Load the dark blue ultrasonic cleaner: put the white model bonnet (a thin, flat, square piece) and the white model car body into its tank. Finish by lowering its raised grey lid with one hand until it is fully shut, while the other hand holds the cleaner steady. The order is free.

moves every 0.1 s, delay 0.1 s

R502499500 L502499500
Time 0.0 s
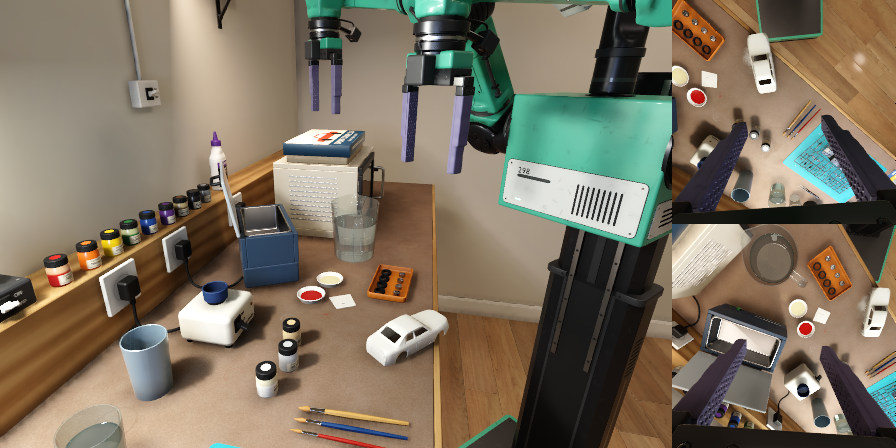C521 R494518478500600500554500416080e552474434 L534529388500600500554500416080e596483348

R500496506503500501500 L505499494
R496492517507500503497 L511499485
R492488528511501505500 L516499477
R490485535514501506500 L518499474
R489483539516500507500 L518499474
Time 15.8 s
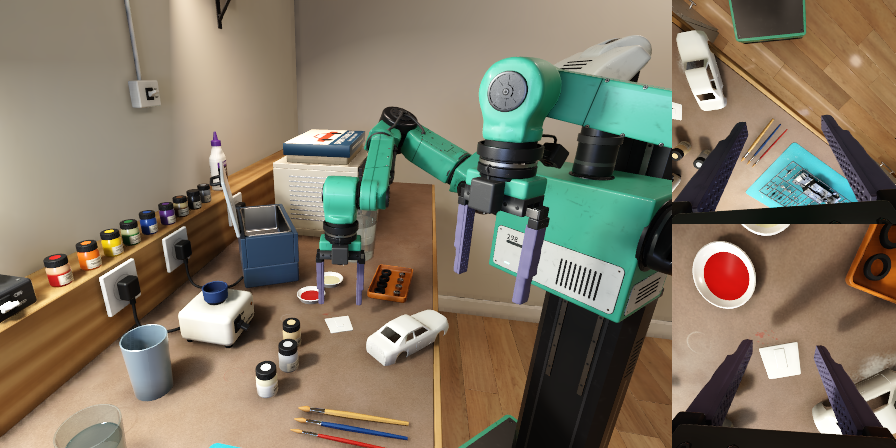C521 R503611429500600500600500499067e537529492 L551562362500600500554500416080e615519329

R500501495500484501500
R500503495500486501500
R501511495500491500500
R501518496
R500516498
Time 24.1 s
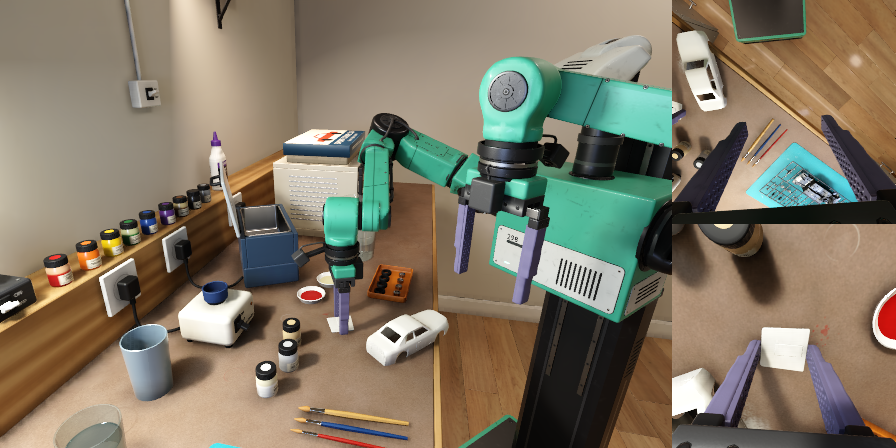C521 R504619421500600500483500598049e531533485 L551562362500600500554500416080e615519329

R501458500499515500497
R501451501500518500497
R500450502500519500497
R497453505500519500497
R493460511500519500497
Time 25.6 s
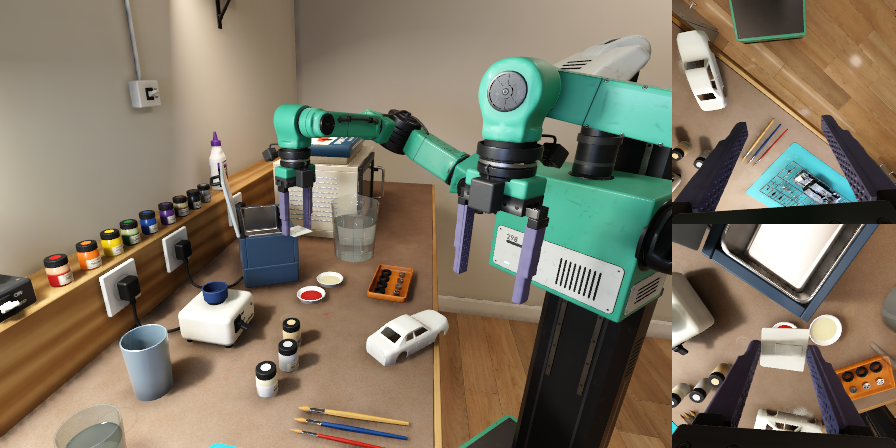C521 R477580456499600498574502568049e540531497 L551562363500600500554500416080e615519329

R467498544501518501497
R467498544501518501500
R469498542501518502497
R474498534501514502500
R482499524501510501500
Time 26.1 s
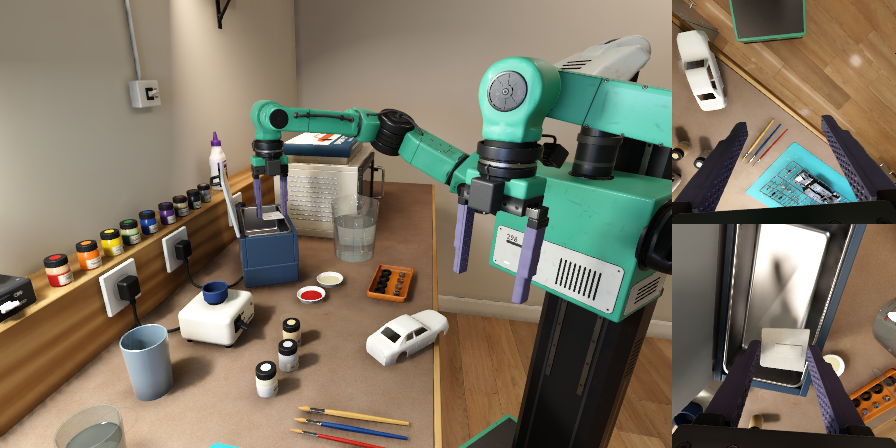C521 R460580480499600498593502538049e534530489 L551562363500600500554500416080e615519329

R491499512501505501497
R497499503501502501497
R501499500501500501497
R502499500501500501497
R502499500501500501497
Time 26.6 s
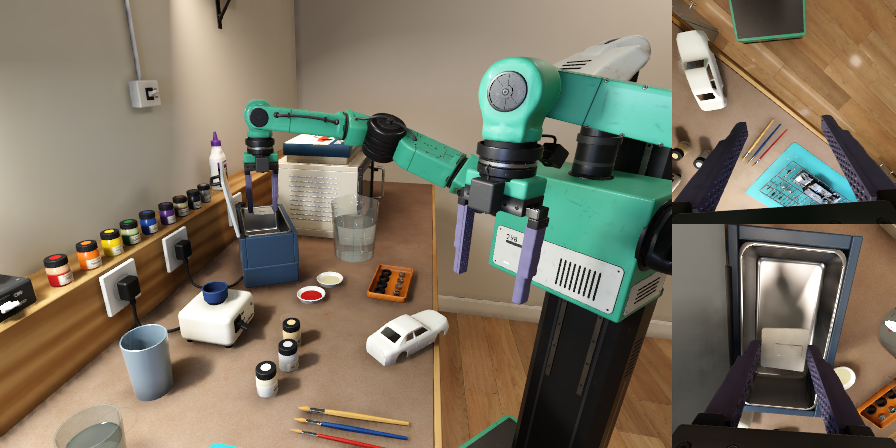C521 R454580486498600499596502529049e529532481 L551562362500600500554500416080e615519329

R501499500500500500497
R501499500500500500497
hold
R502499499500500500497
R503499499500500500497
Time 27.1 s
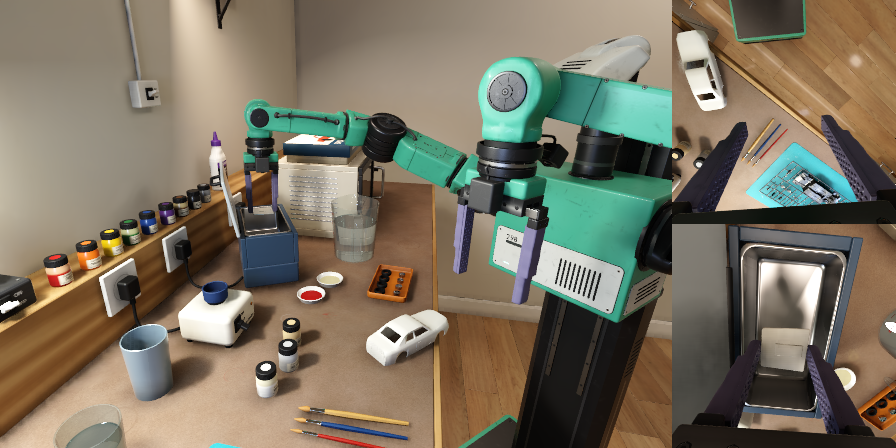C521 R454580486498600499596503529049e529532481 L551562362500600500554500416080e615519329

hold
R502499500500500500497
R502499500500500500497
R502500499
R502509500500500499497
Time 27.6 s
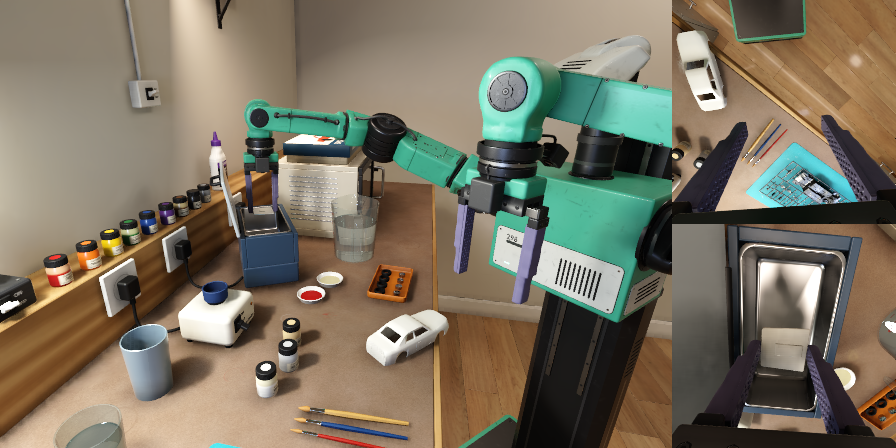C521 R454580486498600499596502529049e529532481 L551562363500600500554500416080e615519329

R503519500501500498497
R502526500
R502528500
R502526500
R502524500
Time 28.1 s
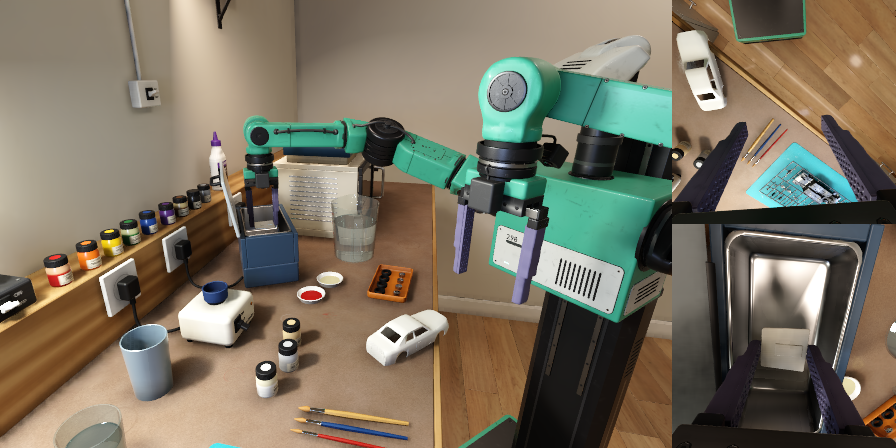C521 R454591486500600500596500529049e529535484 L551562363500600500554500416080e615519329

R502520499
R501514499
R501510500
R502507500
hold
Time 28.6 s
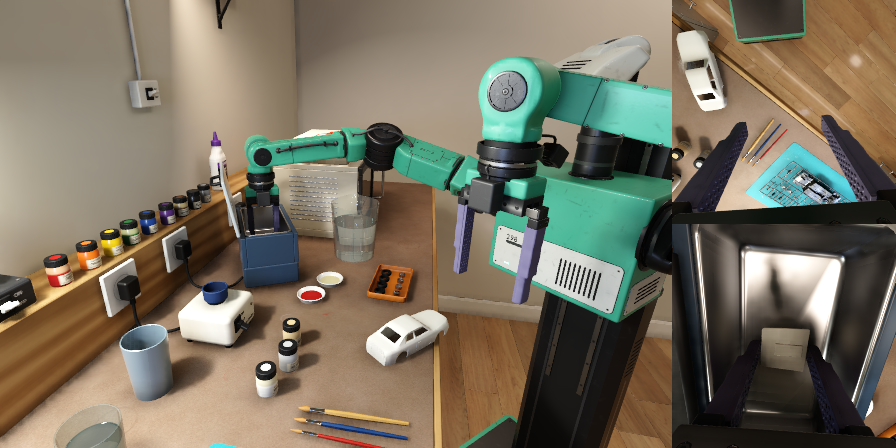C521 R454601486500600500596500529049e529538486 L551562363500600500554500416080e615519329

R502499500500500500517
hold
hold
hold
hold
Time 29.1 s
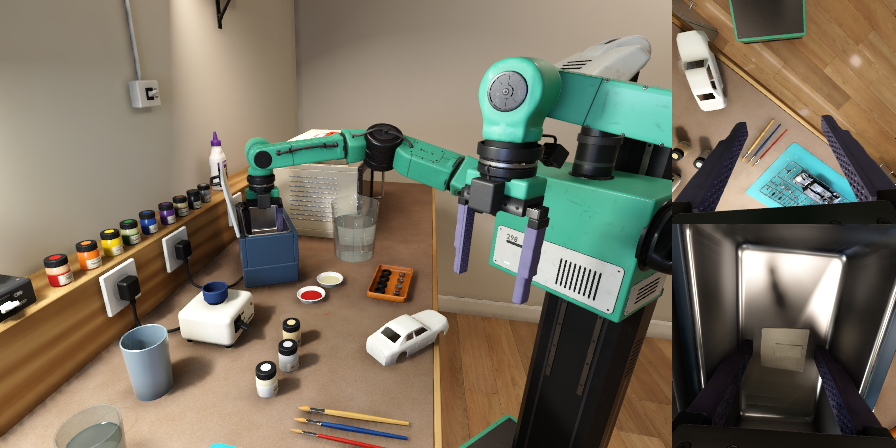C521 R454602486500600500596500529066e529539486 L551562363500600500554500416080e615519329

hold
R507496501
R512494501
R517494502500500500503
R520495503
R522495503
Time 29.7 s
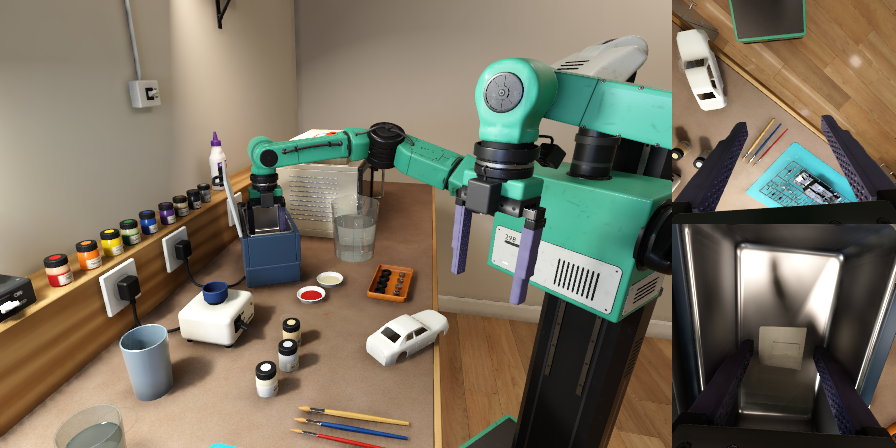C521 R457602487500600500596500529065e533538492 L550563363501600500554500416080e615519329

R520496502
R513497501
R507497500
hold
hold
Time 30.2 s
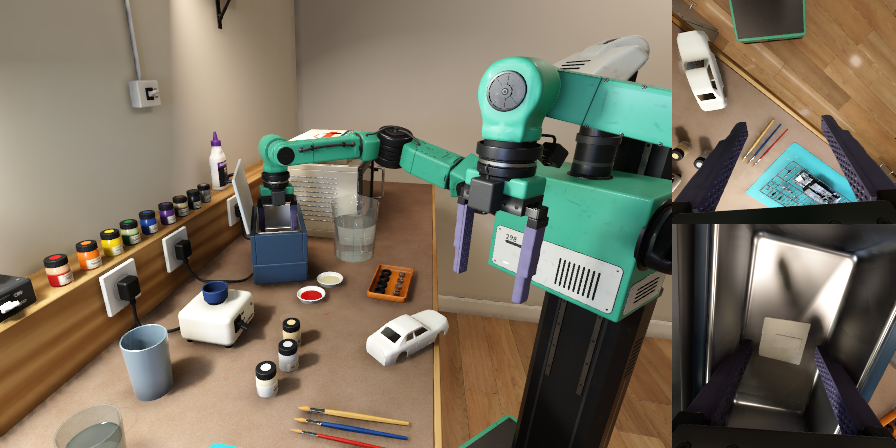C521 R463601488500600500596500529067e538541499 L551562363500600500554500416080e615519329

hold
hold
R503483500500501500497
R502467499500503500500
R502453499500505501500
R504450497500508501500
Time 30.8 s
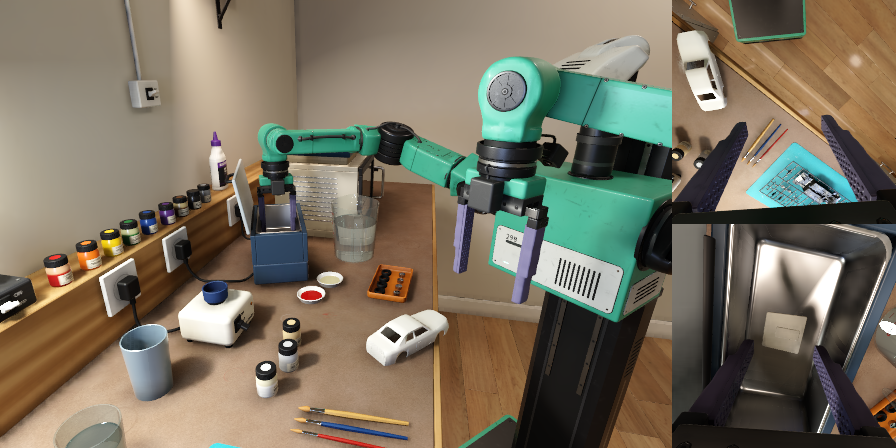C521 R463592488500600500597500526064e538538498 L551562363500600500554500416080e615519329

R513459486500511500500
R524472475501513499503
R533487467501513499500
R538499462500512499504
R539504460500512499500
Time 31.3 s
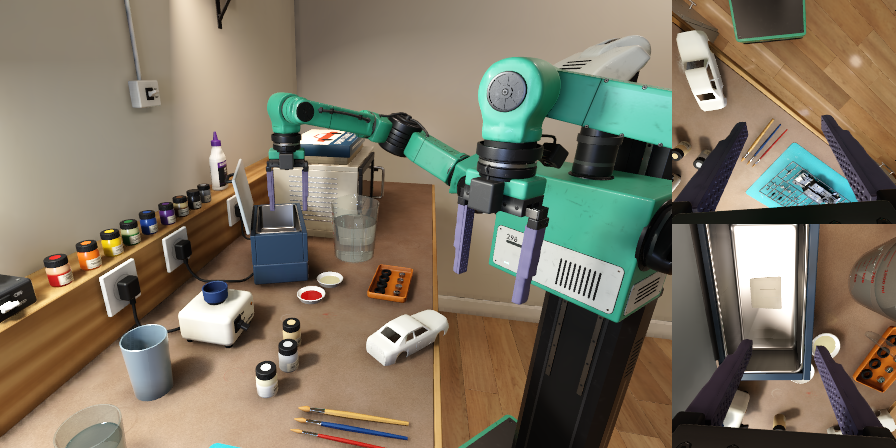C521 R474576476499600501600501505068e542533500 L551562363500600500554500416080e615519329

R539505460500512499500
R539505459500512499500
R539505459500512499504
R540504459499512499500
R540504459499512499500
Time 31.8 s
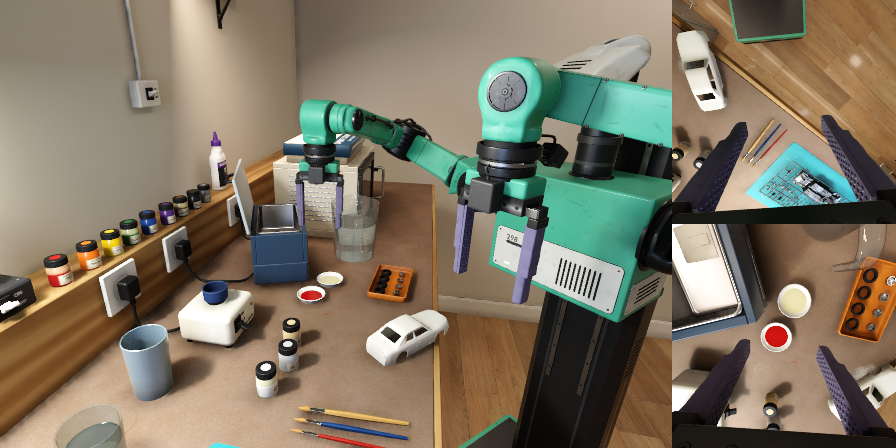C521 R494579454499600502598501482072e545537505 L551562363500600500554500416080e615519329

R539505459499512499500
R539505459499512499503
R539505459499512499500
R539505459499512499500
R539505459499512499500
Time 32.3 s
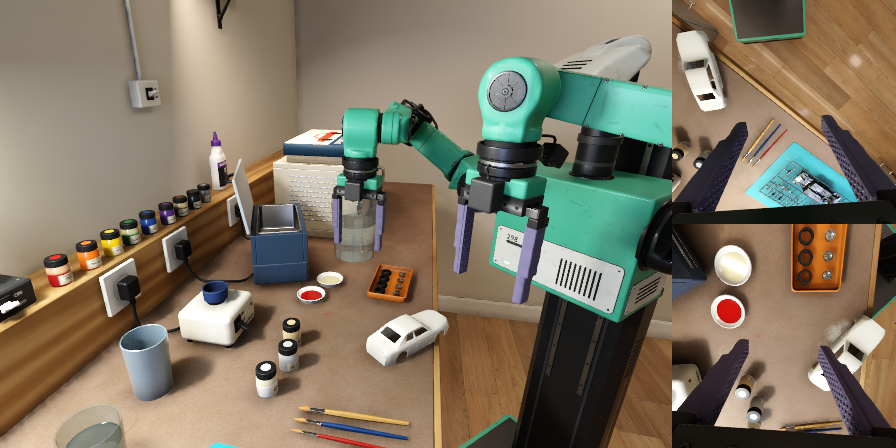C521 R514581433500600503592501460075e546526500 L551562363500600500554500416080e615519329

R539505459499512499505
R538508459499514498500e498478468
R536512462499516498500e490489469
R529518470499517499500e485499476
R520524480499518499500e483506482
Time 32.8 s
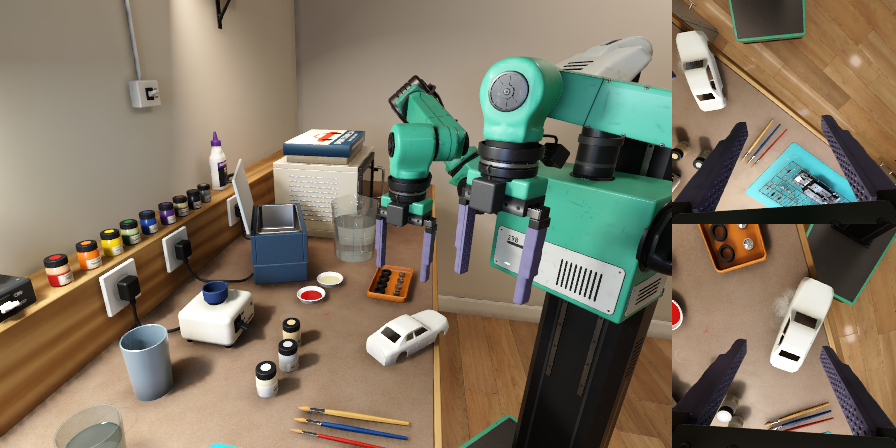C521 R533586412501600504578502437080e545513483 L551562362500600500554500416080e615519329

R511528490499518499500e482513490
R505530496499516499500e485513495
R502529499498510499500
R502525500
R502514500
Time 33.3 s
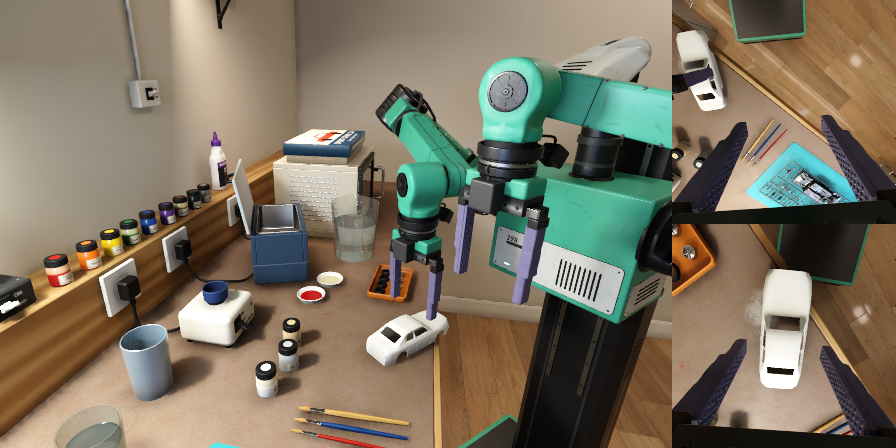C521 R537601408503600502559500419080e538517477 L551562362500600500554500416080e615519329

hold
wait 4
R500500500
hold
R500499500
hold
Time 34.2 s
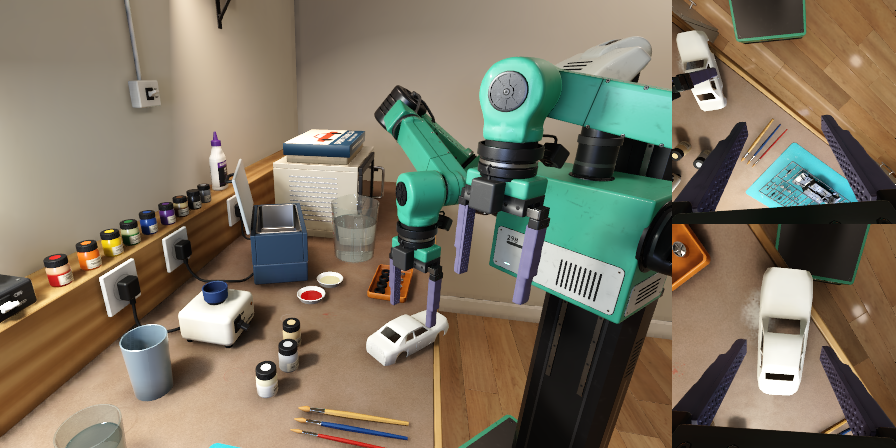C521 R537604408503600502559500419080e537518477 L551562362500600500554500416080e615519329

hold
R500509501
R499519501501500500500e490509494
R499523501e487514495
R500523500e489512495
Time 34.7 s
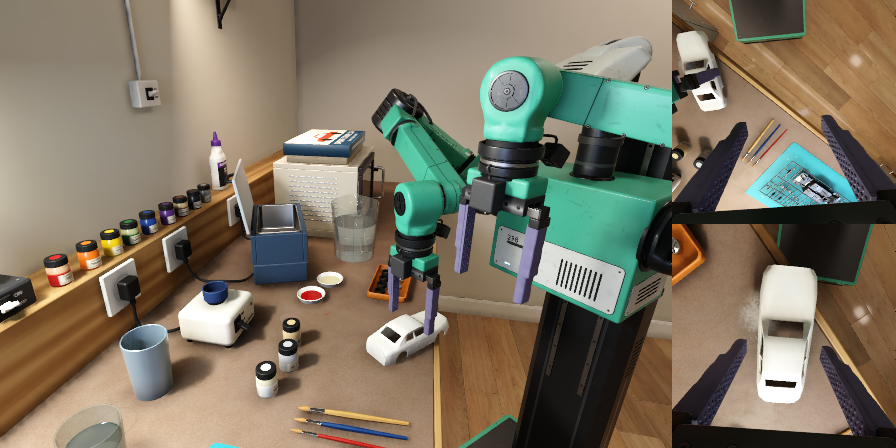C521 R536609408503600503559501419080e535519475 L551562362500600500554500416080e615519329

R501520500
R501514501
R501507501
hold
R501500500
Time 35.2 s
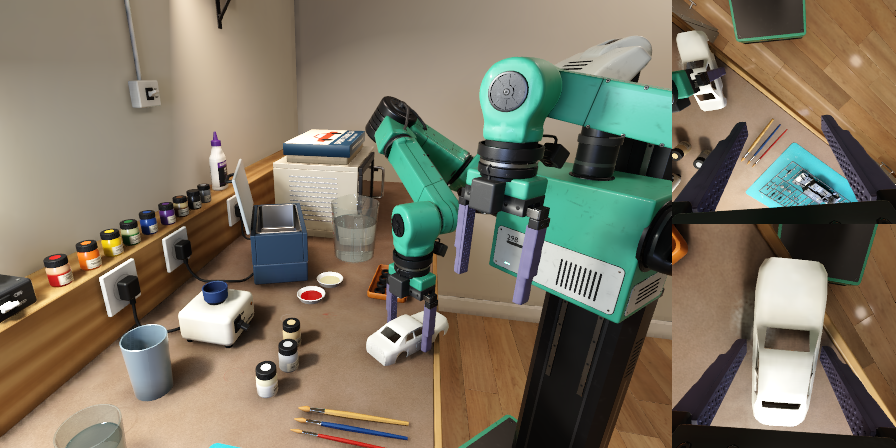C521 R536617408503600503559501419080e532523473 L551562362500600500554500416080e615519329

R501499500500500500497
R501499500
R501499500500500500497
R501499500499500500497
hold
R501500501500500500497
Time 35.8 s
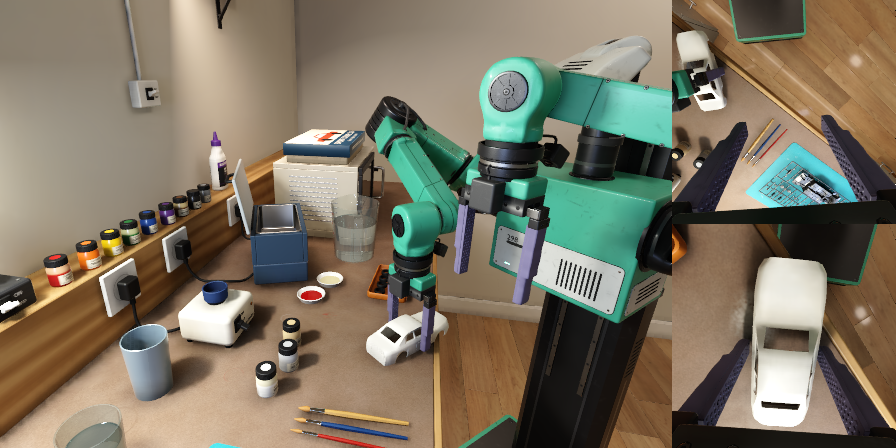C521 R536617408503600502559500419074e532523473 L551562362500600500554500416080e615519329

hold
R500499500500500501497
hold
R501499500500500500497
hold
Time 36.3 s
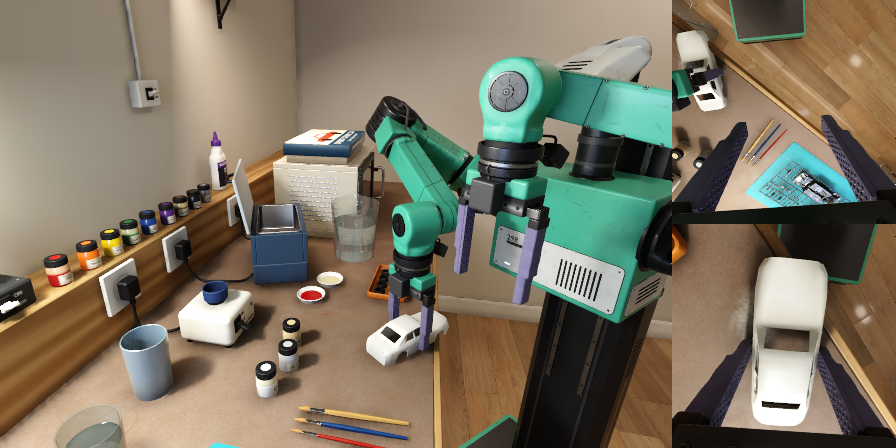C521 R536617408502600502559500419068e532523473 L551562362500600500554500416080e615519329

R501500500500500500497
hold
R501499501500500500497
R501499501500500500497
R501500500500500500497
R501500500500500500497
